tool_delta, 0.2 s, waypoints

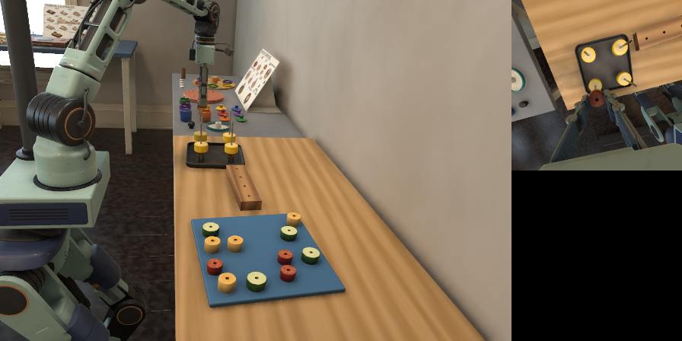R -148 379 1377, 0 100 -1, 17 -1 -99, 33. Base. Camera 578, 4 42 91, 100 -9 0

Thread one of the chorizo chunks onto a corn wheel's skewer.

R499496502501500500490 B500500500
